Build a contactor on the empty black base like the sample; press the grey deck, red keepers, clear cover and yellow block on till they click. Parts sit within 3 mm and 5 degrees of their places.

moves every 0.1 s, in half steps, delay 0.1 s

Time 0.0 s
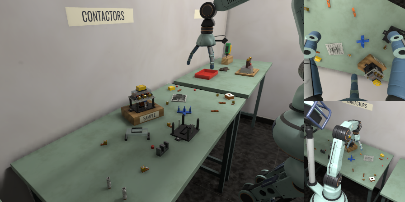C524 R568558501500600499426500433142t500418647i571541647m429541647e643470465

hold
B500501501
B501505502
B502510505
B504515507
B505519509
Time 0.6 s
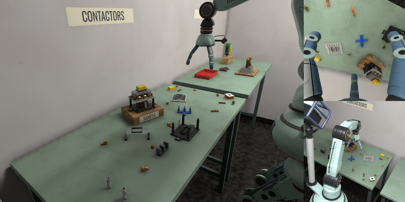C524 R566558500500600499427500432142t500418647i571541647m429541647e641470464

B505523511
B506527513
B506530515
B507532516
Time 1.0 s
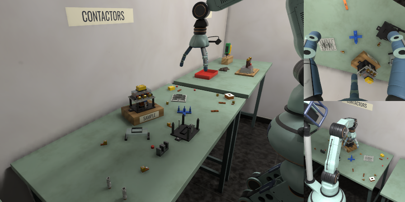C524 R556558491500600499429500430142t500418647i571541647m429541647e632470458

B508535517
B508536518
B508537518
B508537518
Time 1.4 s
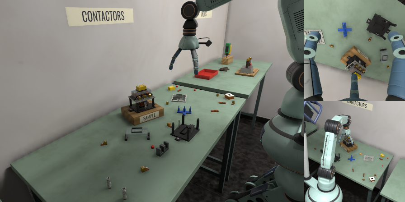C524 R540558477500600500433500426142t500418647i571541647m429541647e618470448

B508537518
B507536518
B507534517
B507531515
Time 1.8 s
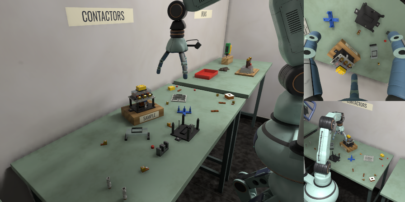C524 R525559462501600500437500423142t500418647i571541647m429541647e604470437

B506528514
B506525513
B505522511
B504517508
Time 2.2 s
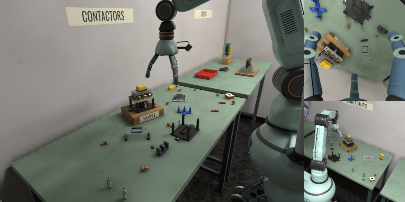C524 R513558449501600500440500420142t500418647i571541647m429541647e594470428

B503512506
B502507503
hold
hold
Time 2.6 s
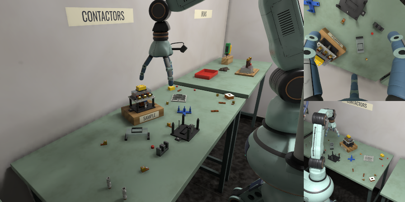C524 R508559443501600500442500419142t500418647i571541647m429541647e589470423

hold
E491500
E468502
E437503
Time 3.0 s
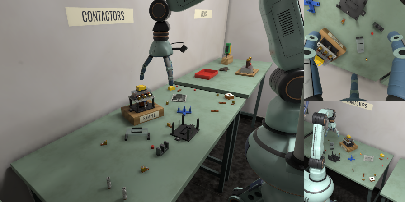C524 R509558443500600500442500419142t500418647i571541647m429541647e589470424

E414504
E411504
E431504
hold
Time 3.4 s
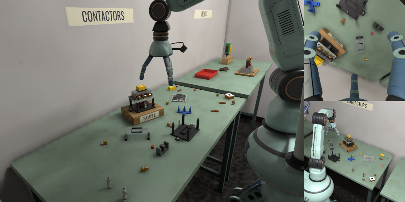C524 R508558443500600500442500419142t500418647i571541647m429541647e589470423

hold
hold
hold
hold
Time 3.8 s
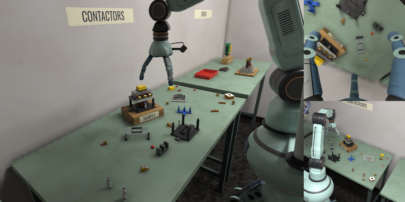C524 R508558443500600500442500419142t500418647i571541647m429541647e589470423

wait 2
R500508493t500512500i490494500m510494500
R501518483501500498500
R499528474504500498500t500510499i491495499m509495499
R497536468504500498500t500507499i491495499m509495499
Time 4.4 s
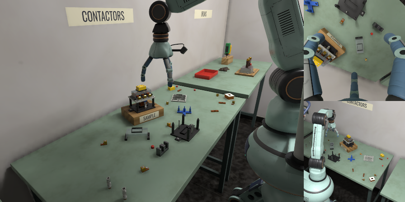C524 R508560441501600500442500419128t500428647i562536647m438536647e589470423

R494546458505500496500t500506500i490495500m510495500
R495558448508502493500t500505500i490494500m510494500
R491570436510502493500t500506500i489494500m511494500
R492582426512500491500t500507500i490494500m510494500
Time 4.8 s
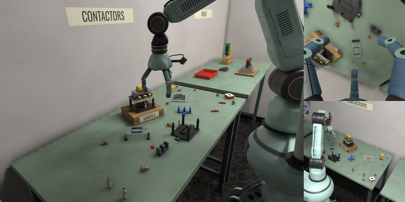C524 R508570432504600505441506419106t500436647i551530647m449530647e584472421

R492586421512500491500t500508500i490494500m510494500
R492586421512502491500t500509500i490494500m510494500
R492576431510502493500t500509500i490494500m510494500
R494570442509500494500t500509500i490494500m510494500
